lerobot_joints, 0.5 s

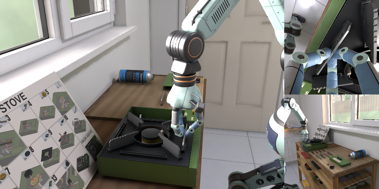R joints -43 22 100 -8 50 48, 344 337 100, -2 1 -100, 100 -1 -2, 0, tips 0 -9 146, 6 4 145, -4 4 145. Torso joints 167. Base. Camera 293 1041 497, 22 -90 -37, -97 -22 -3
{"j1.pos": -42.9, "j2.pos": 22.5, "j3.pos": 99.6, "j4.pos": -8.2, "j5.pos": 50.5, "j6.pos": 48.4, "grip.pos": 0, "thumb_x.pos": 0.0, "thumb_y.pos": -9.1, "thumb_z.pos": 145.6, "index_x.pos": 5.8, "index_y.pos": 3.8, "index_z.pos": 144.7, "middle_x.pos": -4.1, "middle_y.pos": 3.6, "middle_z.pos": 145.3, "t1.pos": 167.5, "forward.pos": 0.0, "left.pos": 0.0, "turn_left.pos": 0.0}

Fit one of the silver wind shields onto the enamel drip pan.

{"j1.pos": -42.9, "j2.pos": 22.6, "j3.pos": 99.7, "j4.pos": -8.3, "j5.pos": 50.5, "j6.pos": 48.4, "grip.pos": 0, "thumb_x.pos": 0.0, "thumb_y.pos": -11.3, "thumb_z.pos": 145.7, "index_x.pos": 7.9, "index_y.pos": 4.9, "index_z.pos": 144.8, "middle_x.pos": -6.2, "middle_y.pos": 4.7, "middle_z.pos": 145.4, "t1.pos": 167.4, "forward.pos": 0.0, "left.pos": 0.0, "turn_left.pos": 0.0}
